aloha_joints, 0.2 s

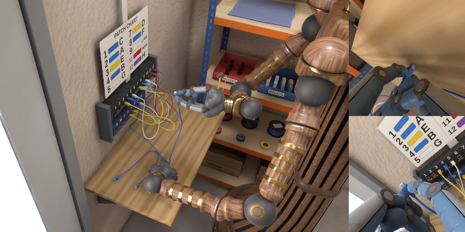R joints -15 36 -70 116 -53 -100 -122, 545 259 472, 100 9 -3, -3 0 -100, 0, tips 0 21 146, 14 1 181, 0 -24 105, -14 1 181. L joints 86 44 -100 86 -85 73 91, 567 292 32, 7 -76 -64, -5 64 -77, 0, tips 0 -34 117, 13 1 181, -1 7 149, -13 1 181. Torso joints 484. Base. Camera 266 1226 1254, 22 -72 -66, -94 -34 5
[1.495, 0.764, -1.746, 1.509, -1.492, 1.275, 1.594, 0.00, 0.000, -0.034, 0.117, 0.013, 0.001, 0.181, -0.001, 0.007, 0.149, -0.013, 0.001, 0.181, -0.267, 0.631, -1.222, 2.020, -0.933, -1.738, -2.135, 0.00, 0.000, 0.021, 0.146, 0.014, 0.001, 0.181, 0.000, -0.024, 0.105, -0.014, 0.001, 0.181, 0.484, 0.000, 0.000, 0.000]

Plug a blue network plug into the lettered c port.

[1.493, 0.763, -1.746, 1.507, -1.495, 1.273, 1.594, 0.00, 0.000, -0.035, 0.122, 0.003, 0.004, 0.176, 0.000, 0.017, 0.140, -0.004, 0.003, 0.176, -0.262, 0.605, -1.234, 2.022, -0.956, -1.750, -2.122, 0.00, 0.000, 0.026, 0.141, 0.003, 0.000, 0.175, 0.000, -0.026, 0.111, 0.000, 0.001, 0.174, 0.484, 0.000, 0.000, 0.000]
